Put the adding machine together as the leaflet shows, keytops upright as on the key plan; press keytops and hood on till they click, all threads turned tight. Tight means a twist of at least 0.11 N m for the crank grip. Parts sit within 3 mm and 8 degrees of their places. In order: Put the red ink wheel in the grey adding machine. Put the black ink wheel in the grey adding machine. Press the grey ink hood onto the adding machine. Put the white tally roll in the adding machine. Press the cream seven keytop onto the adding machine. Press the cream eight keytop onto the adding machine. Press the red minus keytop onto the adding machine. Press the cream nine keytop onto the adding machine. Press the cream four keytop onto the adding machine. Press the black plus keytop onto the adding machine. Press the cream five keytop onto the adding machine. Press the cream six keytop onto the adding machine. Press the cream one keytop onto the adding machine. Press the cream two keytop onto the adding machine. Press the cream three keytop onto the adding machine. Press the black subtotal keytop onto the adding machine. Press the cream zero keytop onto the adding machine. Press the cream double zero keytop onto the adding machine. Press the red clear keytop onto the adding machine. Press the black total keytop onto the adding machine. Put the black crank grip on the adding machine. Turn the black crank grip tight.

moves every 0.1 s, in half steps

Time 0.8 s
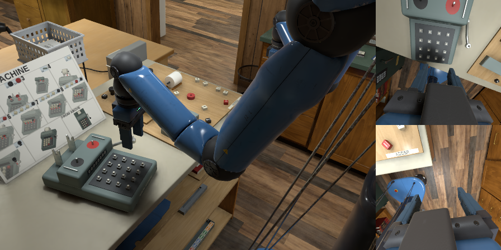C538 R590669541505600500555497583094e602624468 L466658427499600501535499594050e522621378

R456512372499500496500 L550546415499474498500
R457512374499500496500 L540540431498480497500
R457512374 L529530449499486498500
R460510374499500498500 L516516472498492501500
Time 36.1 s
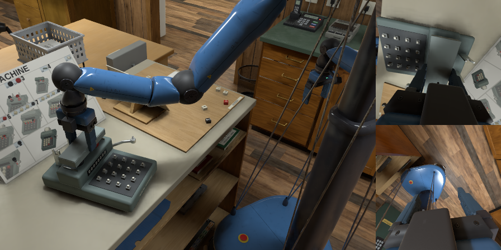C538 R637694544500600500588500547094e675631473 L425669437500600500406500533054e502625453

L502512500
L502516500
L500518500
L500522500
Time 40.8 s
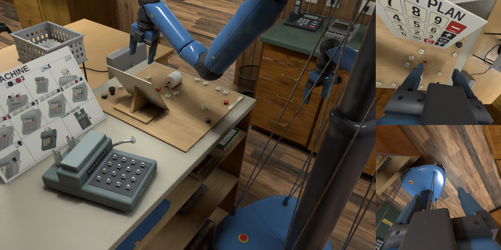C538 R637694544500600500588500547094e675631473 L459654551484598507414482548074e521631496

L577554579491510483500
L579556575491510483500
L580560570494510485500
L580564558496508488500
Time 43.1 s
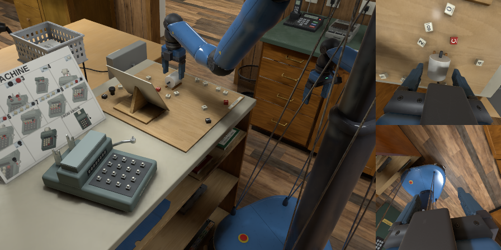C538 R637694544500600500588500547094e675631473 L488685571500600500418500558074e531631505

L502534500
L502524500
L500514500
L500508500
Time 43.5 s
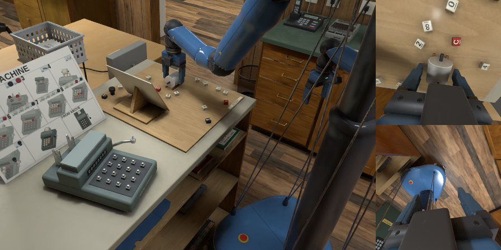C538 R637694544500600500588500547094e675631473 L488690571500600500418500558074e531632504

hold
hold
L500500500500500500460
L500500500500500500460
L500498500500500500460
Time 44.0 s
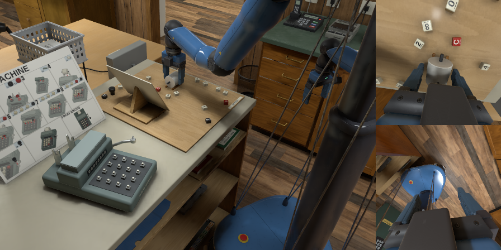C538 R637694544500600500588500547094e675631473 L488690572500600500418500558063e531632504

L500498500500500500460
L500500500500500500460
L500500500500500500490
L500500500500500500490
L500500500500500500490
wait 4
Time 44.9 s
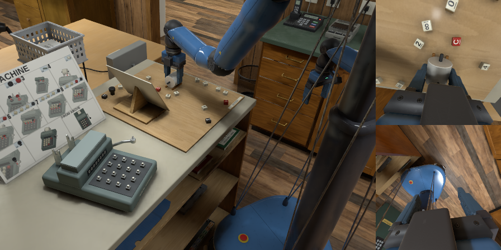C538 R637694544500600500588500547094e675631473 L488690572500600500418500558055e531632505

L500486498
L500470498
L491452493502500502500
L479436485503498506500
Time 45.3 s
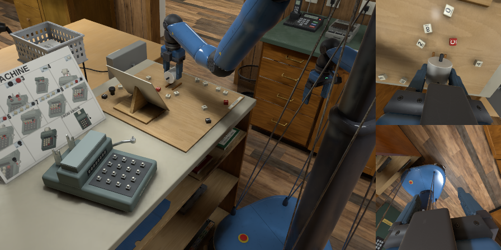C538 R637694544500600500588500547094e675631473 L487682570499600501418499557055e531632504

L462424466506498511500
L445416448508498515500
L435416435509496517500
L432418432509494519500
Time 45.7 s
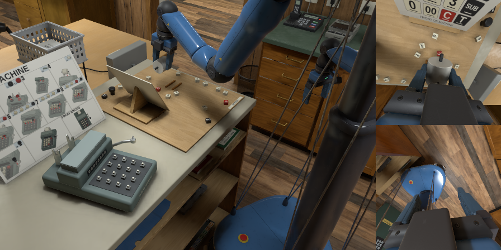C538 R637694544500600500588500547094e675631473 L474664559487599507418485555055e530634498

L430424428509496519500
L430426426507496519500
L429430424507494517500
L429434420509494517500
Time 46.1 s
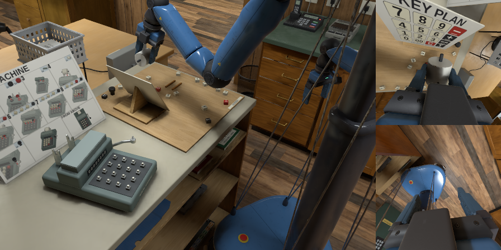C538 R637694544500600500588500547094e675631473 L459648542473595513419470550055e527635491

L428440414508494515500
L427446410506494513500
L428456404504494510500
L429468400503494508500
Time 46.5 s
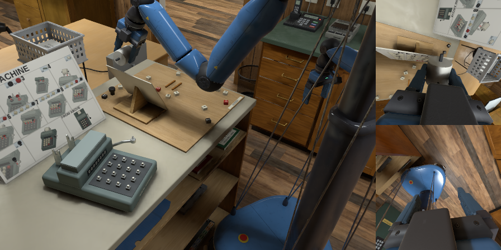C538 R637694544500600500588500547094e675631473 L443638521465592516420461545055e520635485

L431482398503494504500
L434496393500492498500
L438510392497492492500
L442522392496492490500
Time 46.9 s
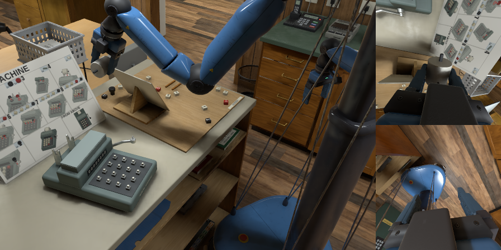C538 R637694544500600500588500547094e675631473 L429638497467593514416464541055e512632476

L446532391494492487500
L451538392494492485500
L455540394493494483500
L457544395493494481500
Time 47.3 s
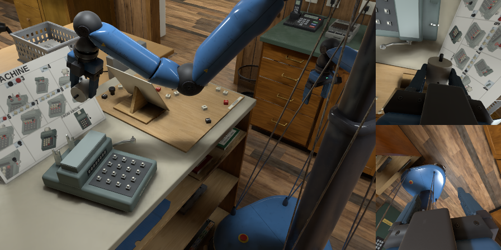C538 R637694544500600500588500547094e675631473 L419647473479597509410477538055e504627467

L457546395491492479500
L459548397490494477500
L462552403491494479500
L468556412491494481500
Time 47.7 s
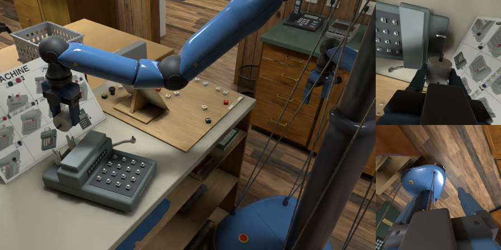C538 R637694544500600500588500547094e675631473 L410659450495600502406495534055e492618459

L477552435494496487500
L487544459497498494500
L495532483498500498500
L498522498
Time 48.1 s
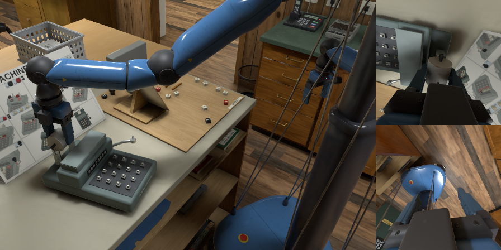C538 R637694544500600500588500547094e675631473 L408668442500600500405500533055e487611454

L501514504
L500506502
L500502500
L500500500
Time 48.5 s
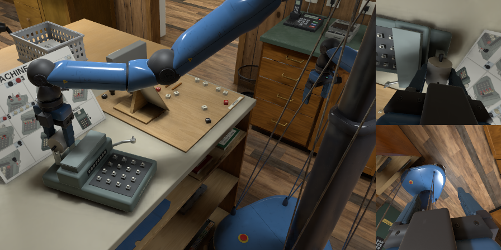C538 R637694544500600500588500547094e675631473 L408669442500600500406500533055e487611454

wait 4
L500498502
hold
hold
hold
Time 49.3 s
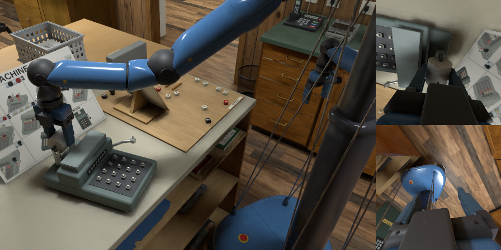C538 R637694544500600500588500547094e675631473 L408669443500600500406500533055e487611455

L502506502
L503514504
L502518502
L500516500
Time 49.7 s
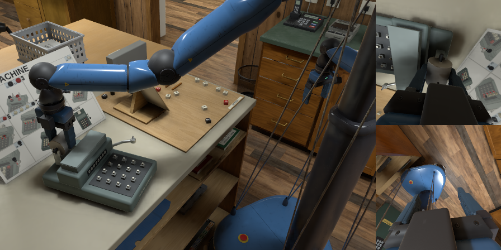C538 R637694544500600500588500547094e675631473 L408673443500600500406500533055e487611455

L500514500
L500512500
L500510500
hold
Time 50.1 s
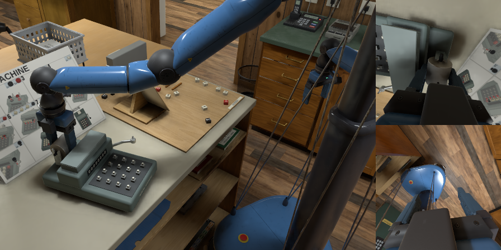C538 R637694544500600500588500547094e675631473 L408675443500600500406500533055e487611455

L500500500
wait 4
L500502500
hold
hold
L500502500500500500510
L500500500500500500506
hold
hold
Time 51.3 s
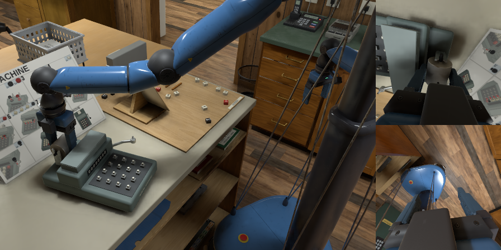C538 R637694544500600500588500547094e675631473 L408676443500600500406500533064e487611455

hold
hold
hold
hold
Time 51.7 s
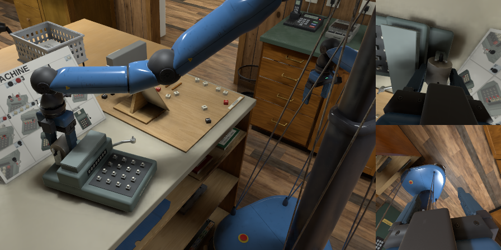C538 R637694544500600500588500547094e675631473 L408676443500600500406500533061e487611455

hold
hold
hold
hold
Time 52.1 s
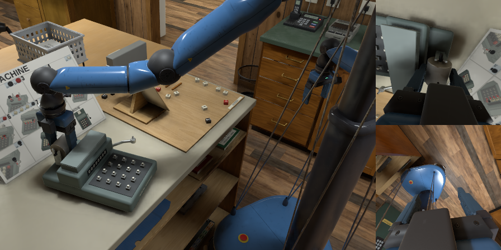C538 R637694544500600500588500547094e675631473 L408676443500600500406500533061e487611455

hold
hold
L500486500
L500470502500500500473
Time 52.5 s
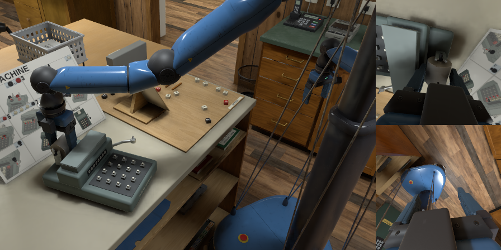C538 R637694544500600500588500547094e675631473 L408674443500600500406500533061e487611455

L506456515502500502500
L514448534503500504500
L524442565506498509500
L537442591510496513500
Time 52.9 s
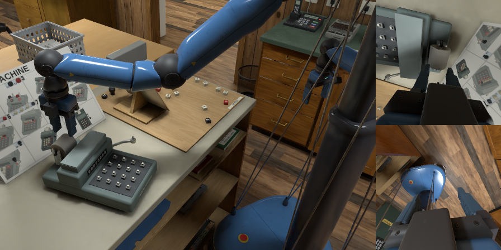C538 R637694544500600500588500547094e675631473 L410663451495600502405495532035e492617458

L543448607512496514500
L544452610512494514500
L544456612512494514500
L546460612512496514500
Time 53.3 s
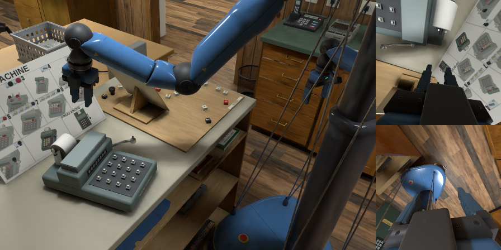C538 R637694544500600500588500547094e675631473 L420652475483598510406481527034e503627467

L550464614512496512500
L552466613511496508500
L553470615511498506500
L557476615509498505500
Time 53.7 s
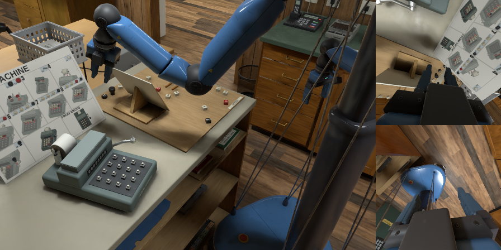C538 R637694544500600500588500547094e675631473 L431645500475595517407471523034e511632475

L561484614507496503500
L562492612506496501500
L564504609506498497500
L566514609505498495500
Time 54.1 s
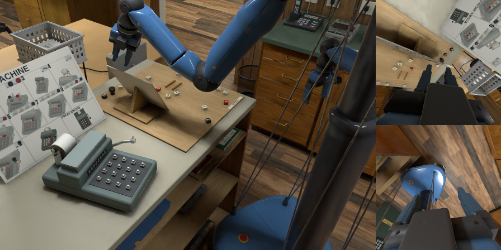C538 R637694544500600500588500547094e675631473 L444643525474594521407470519034e518634484

L568526607503498493500
L567536603501498492500
L566542599500498490500
L566548597500498488500
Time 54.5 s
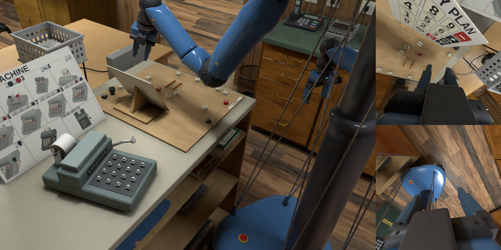C538 R637694544500600500588500547094e675631473 L459651548479596521405475517034e525634492

L565554593500498488500
L565560591498498488500
L565562589498498486500
L565564589498496486500
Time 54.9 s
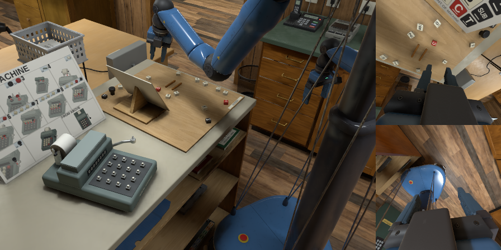C538 R637694544500600500588500547094e675631473 L473664569488598519402485516034e528633500

L562568587496496486500
L562570583496498486500
L559570578498498486500
L554568570498498488500
